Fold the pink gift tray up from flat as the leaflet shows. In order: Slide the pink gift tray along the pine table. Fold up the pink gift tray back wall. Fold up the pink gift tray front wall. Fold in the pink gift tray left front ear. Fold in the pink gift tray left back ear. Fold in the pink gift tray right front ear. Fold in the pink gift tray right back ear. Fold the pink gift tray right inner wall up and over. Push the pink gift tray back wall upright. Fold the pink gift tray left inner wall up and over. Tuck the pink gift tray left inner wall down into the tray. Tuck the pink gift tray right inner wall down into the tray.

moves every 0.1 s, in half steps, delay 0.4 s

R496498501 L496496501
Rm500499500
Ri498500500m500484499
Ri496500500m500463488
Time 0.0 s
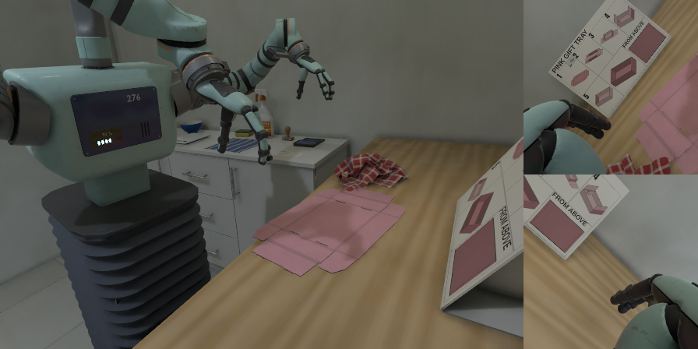C519 R491533365500600500574500433080t513490603i518589604m503589605e415453350 L536526472500600500426500567081t513510603i518411604m503411605e483515542

Ri496500500m501453468
Ri497500500m502464463
R498496498m501483472
hold
Rm500498494
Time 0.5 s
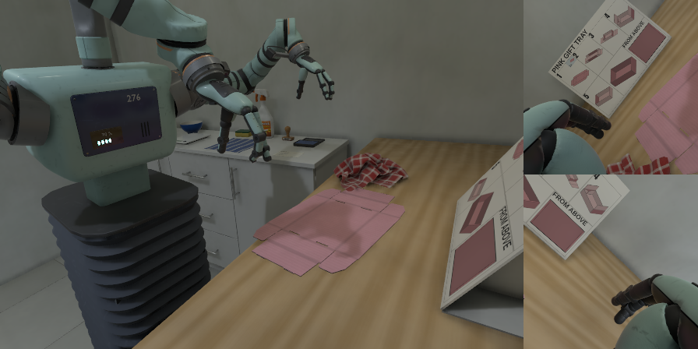C519 R491533365500600500574500433069t513490603i515589604m504553593e415453350 L536526472500600500426500567081t513510603i518411604m503411605e483515542

Rm500500496
R496498503502500500500
R494504511508502501500
R491512524518504501500e505508493
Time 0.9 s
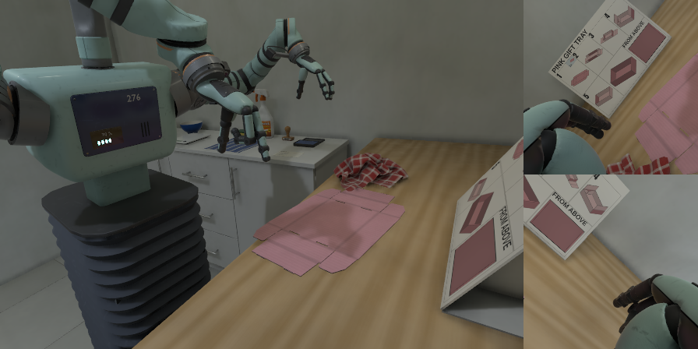C519 R491533364500600500574500433060t513489603i513589604m505536565e415453350 L536526472500600500426500567081t513510603i518411604m503411605e483515542

R489520538531508502500e506514487
R485526553545512504500e507520479
R484526569557518506500e506526473
R484518583568524506500e508532469
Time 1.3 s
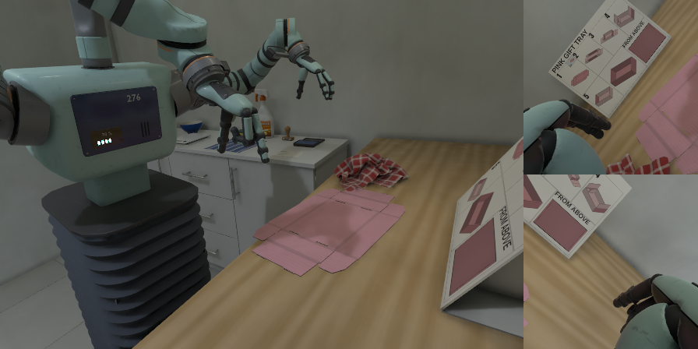C519 R490535367499600507573505432060t513489603i513589604m505537563e415453349 L536526472500600500426500567081t513510603i518411604m503411605e483515542

R485510593580530509500e507538463
R488494599589538511500e506544459
R494474596597546516500e503552453
R503452587604554521500e499556450
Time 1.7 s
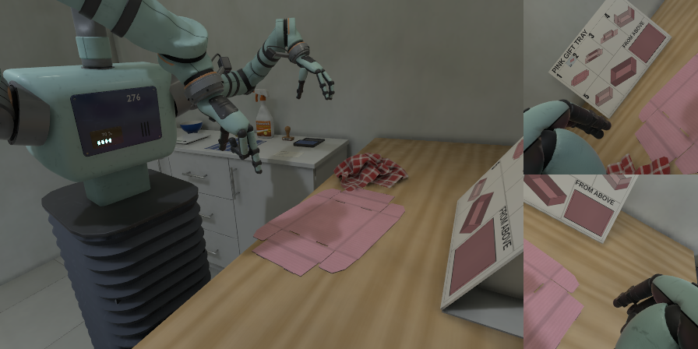C519 R487540384499588547562537431060t513489603i513589604m505537562e416459344 L536526472500600500426500567081t513510603i518411604m503411605e483515542

R514436567609562527500e496564448
R526426539612568534500e494570448
R539422506615574540500e490578447
R547430473614580548500e489580449
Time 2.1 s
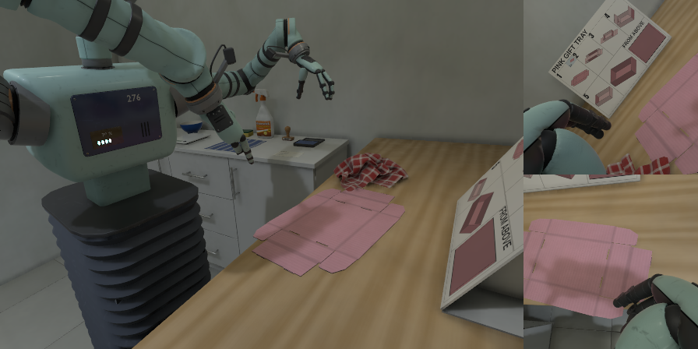C519 R487534406517537591534585459060t513489603i513589604m505537562e417468335 L536526472500600500426500567081t513510603i518411604m503411605e483515542

R548450440613582556500
R544476413612582560500e478584457
R533506396607580565500e472584460
R518540388601578570500e469578466
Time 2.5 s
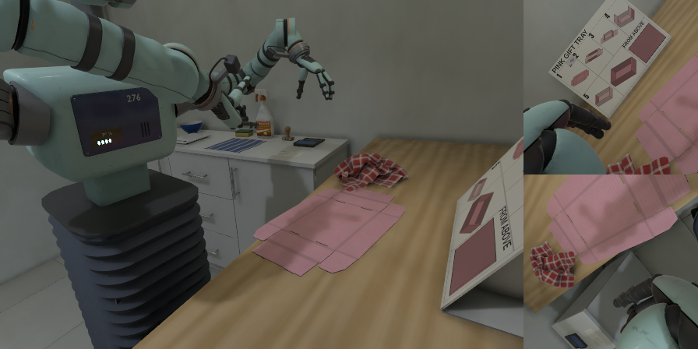C519 R497517409566476571500595531060t513489603i513589604m505537562e415482325 L536526472500600500426500567081t513510603i518411604m503411605e483515542

R499564393596576573500e468574472
R476584404588570576500e464572475
R456592421580564575500e463566479
R439596440573558574500e463560485
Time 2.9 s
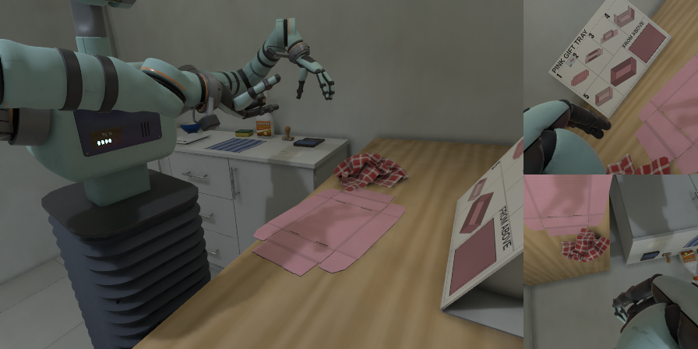C519 R507518385600492499504541591060t513489603i513589604m505537562e409498316 L536526472500600500426500567081t513510603i518411604m503411605e483515543

R427590458565552573500e464552489
R420580475556544569500e467546493
R418566490550536563500e467540495
R421554497543530558500e471532496
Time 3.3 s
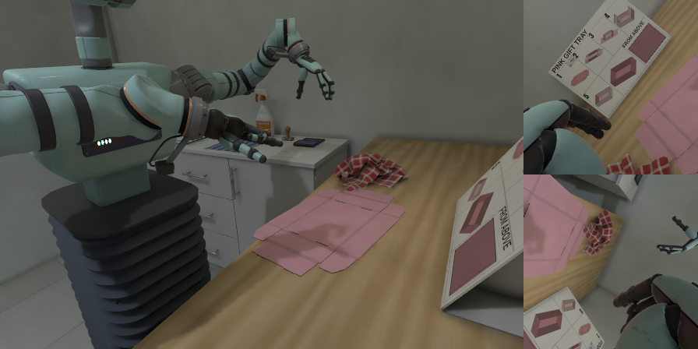C519 R498541366575558469542495591060t513489603i513589604m505537562e400513311 L536526472500600500426500567081t513510603i518411604m503411605e483515542

R426540503536524551500e475526498
R434528506528518542500e477524497
R446520506521514533500e484518500
R460512506516510524500e488512500
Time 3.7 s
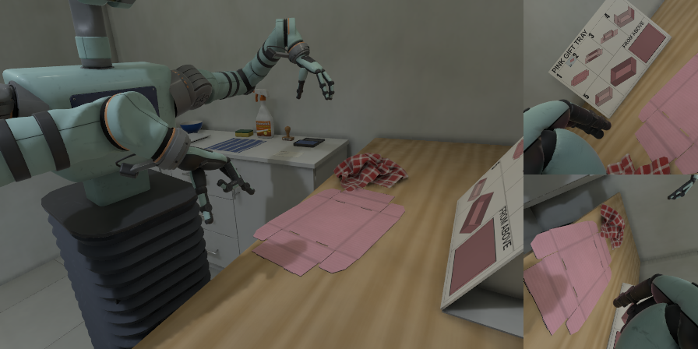C519 R479557363530594483570491571060t513489603i513589604m505537562e392522310 L536526472500600500426500567081t513510603i518411604m503411605e483515543

R474504504510506515500e494506501
R486502502503502508500e498504500
hold
hold
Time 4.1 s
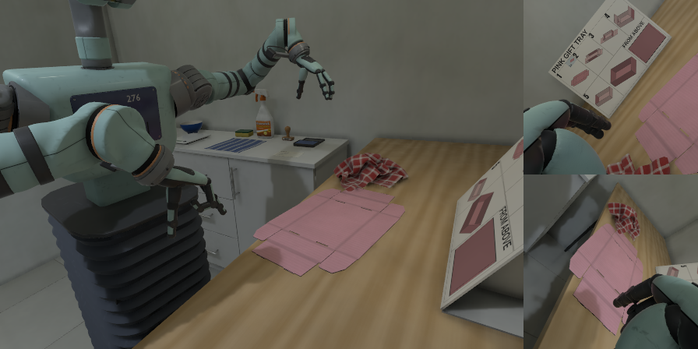C519 R467563365504600498579498562060t513489603i513589604m505537562e388526309 L536526472500600500426500567081t513510603i518411604m503411605e483515542

hold
hold
R498496500
R496494501
hold
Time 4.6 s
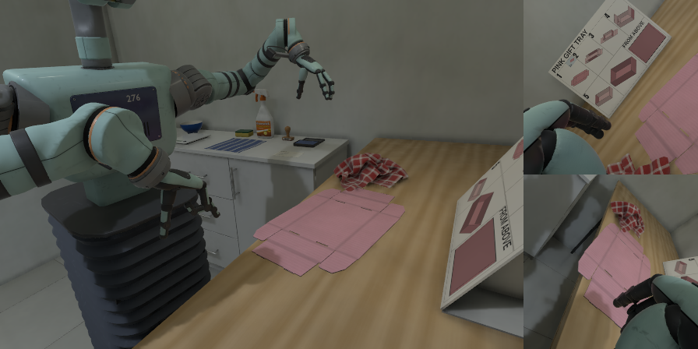C519 R465563365500600500579500561060t513489603i513589604m505537562e388526310 L536526472500600500426500567081t513510603i518411604m503411605e483515542

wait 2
Lm500501500
Li498500500m500516499
Li496500500m500537488
Li496500500m501547468
Li497500500m502536463
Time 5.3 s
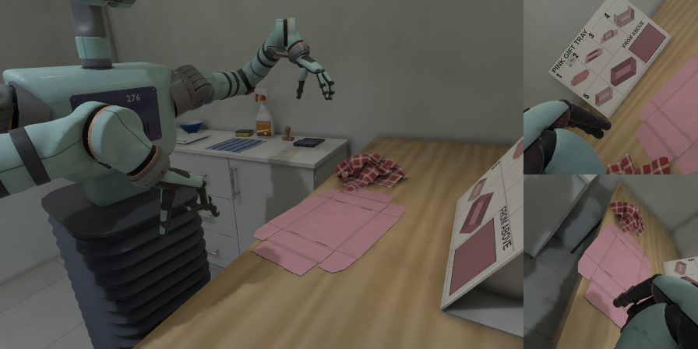C519 R465563365500600499579500561060t513489603i513589604m505537562e388526309 L536526472500600500426500567081t513510603i518411604m503411605e483515542

Lm501517472
hold
Lm500502494
Lm500500496
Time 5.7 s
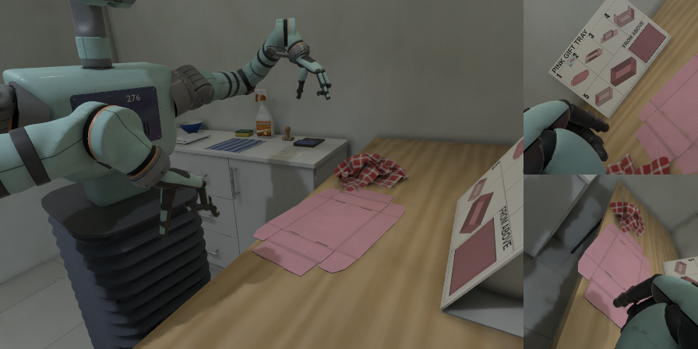C519 R465563365500600499579500561060t513489603i513589604m505537562e388526309 L536526472500600500426500567063t513510603i514411604m504459578e483515542

L498498498
L500504498498502500500
L506512497496506503500e506518497
L509524493495510507500e515530492
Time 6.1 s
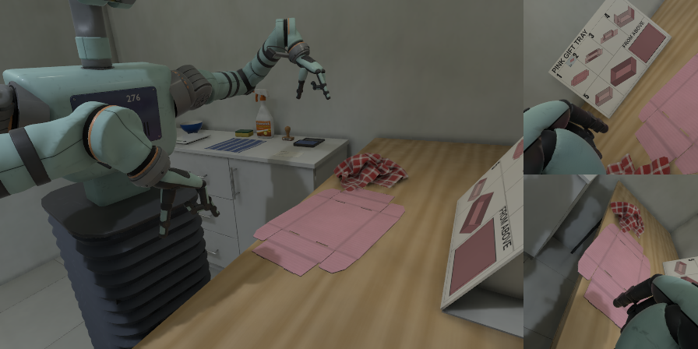C519 R465563365500600499579500561060t513489603i513589604m505537562e388526309 L536526472500600500426500567060t513511603i513411604m505464564e483515542

L512536486493514507500e520542483
L517546475491520507500e525552478
L517556463489526510500e532558469
L515566447487532510500e537564460
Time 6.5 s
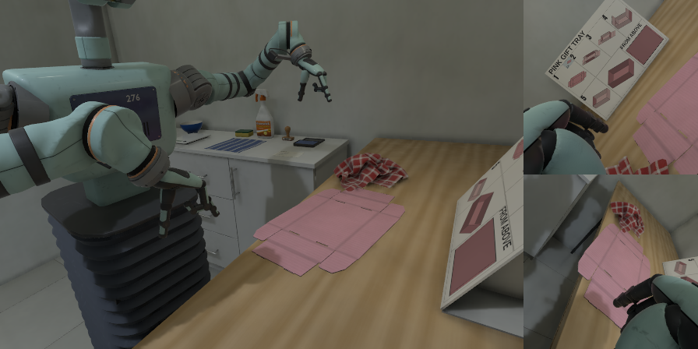C519 R465563365500600499579500561060t513489603i513589604m505537562e388526309 L538529471497600498429500570061t513511603i513411604m505463562e485519541

L512570428487538510500e547564447
L505572406487544508500e553566434
L495570385486550504500e555562421
R496496499502500500500 L485564371486554502500
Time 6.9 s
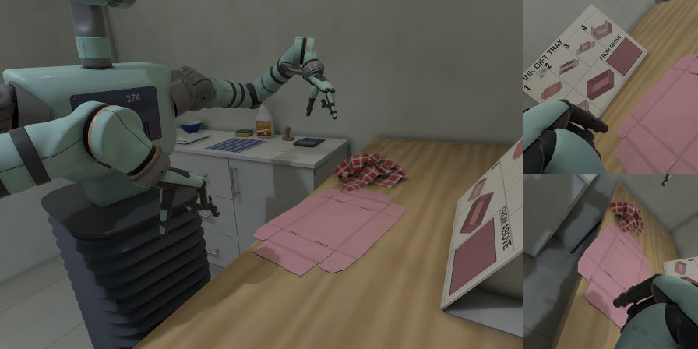C519 R465563366500600499579500561060t513489603i513589604m505537562e387526309 L542542463488599491444501583061t513511603i513411604m505463562e491531535

L474556360488558498500
R496498501 L461548356491562493500e559530390
L451538360492560489500e555510391
L446530368494558485500e549500392
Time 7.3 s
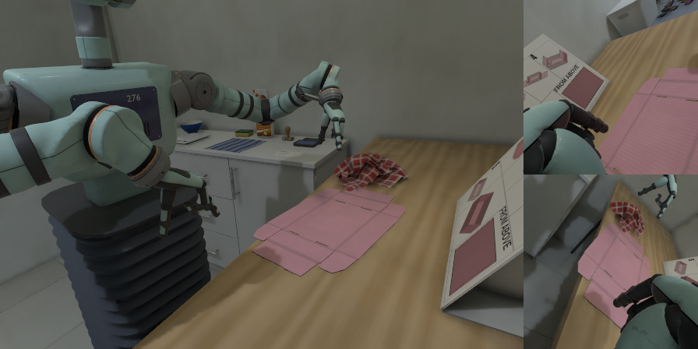C519 R465563365500600500579500561060t513489603i513589604m505537562e387526309 L541559438479597489478507597061t513511603i513411604m505463562e504544518

L445522383495556482500e541490395
L447516399497552482500e534480402
L451510416499546482500e526474413
L460508435499540482500e520474426
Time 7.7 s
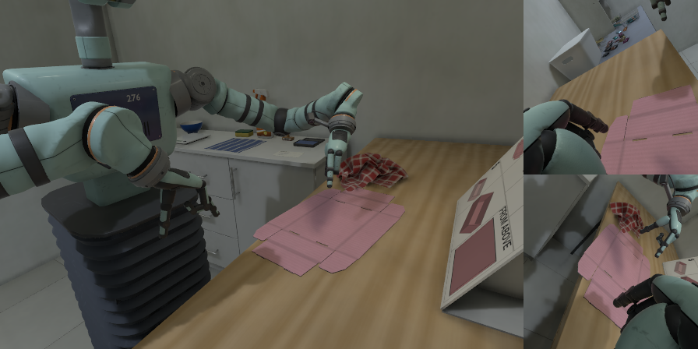C519 R465563365500600500579500561060t513489603i513589604m505537562e387526309 L532569408481598494525511596061t513511603i513411604m505463562e516547494

L471504452500532484500e514476441
L479502467500522488500e508482456
L487500482501512492500e504488473
L493498493499506496500e502494488
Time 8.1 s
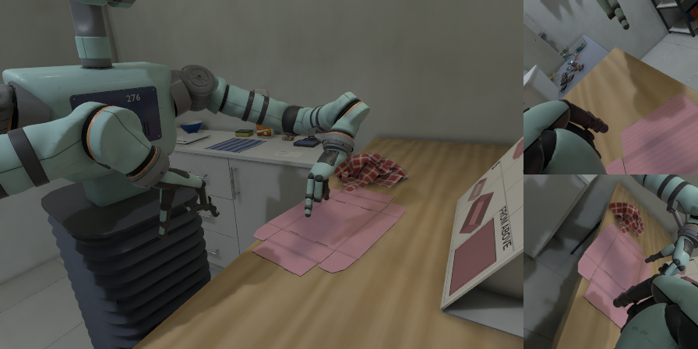C519 R465563365500600500579500561060t513489603i513589604m505537562e387526309 L523572388493600499559505581061t513511603i513411604m505463562e523541475

hold
hold
hold
hold
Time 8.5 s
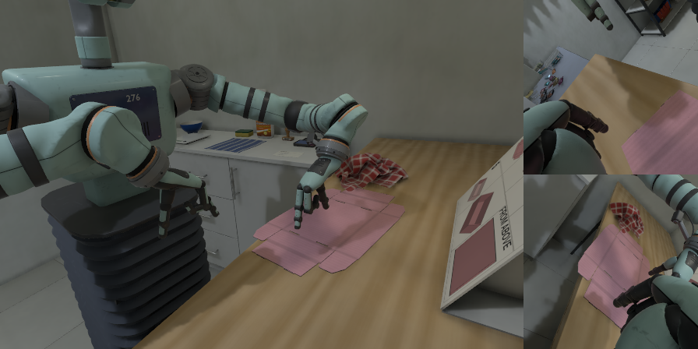C519 R465563365500600500579500561060t513489603i513589604m505537562e387526309 L520573383500600500568500573061t513511603i513411604m505463562e524538469

L496496503
L494494503
hold
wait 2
B500505505
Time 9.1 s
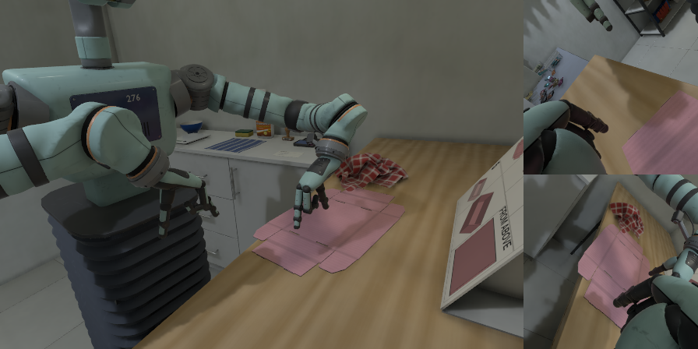C519 R465563365500600500579500561060t513489603i513589604m505537562e387526309 L520573384500600500568500573061t513511603i513411604m505463562e524538470

B501518517
L503498506 B501533530
B501543539
B501544540
B501537533
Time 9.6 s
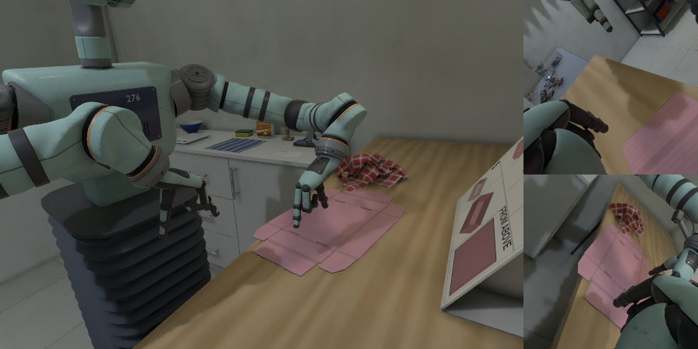C519 R466563367501600501578499562060t513489603i513589604m505537562e393526312 L521573385500600500567500574061t513511603i513411604m505463562e526538475

B500522520
hold
hold
hold
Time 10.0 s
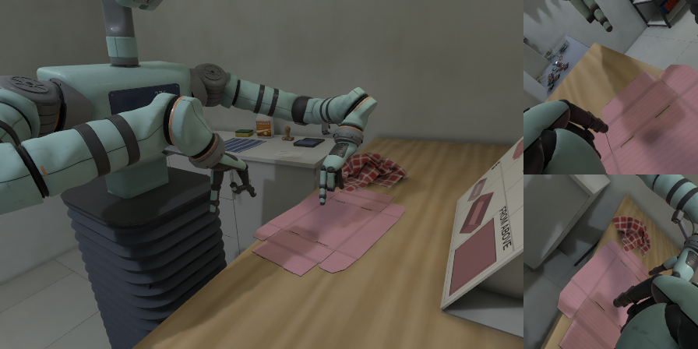C519 R488563390500600500571501571060t513489603i513589604m505537562e419526325 L541574415499600499558501581061t513511603i513411604m505463562e533538502

hold
hold
hold
hold
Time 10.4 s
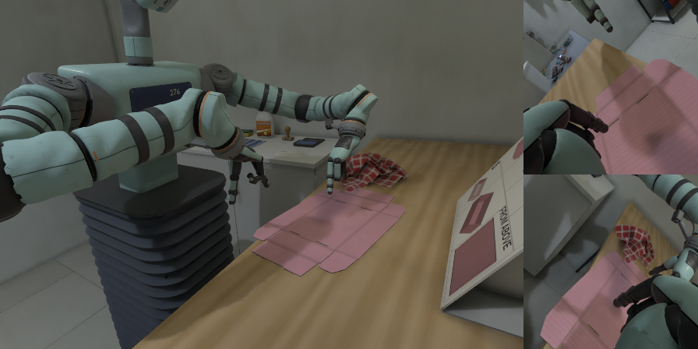C519 R489563392501600501569499572060t513489603i513589604m505537562e421526326 L541572418500600500557500582061t513511603i513411604m505463562e533538505

R495498497500500500500
R495498497
hold
L498518500t500495501i500505501
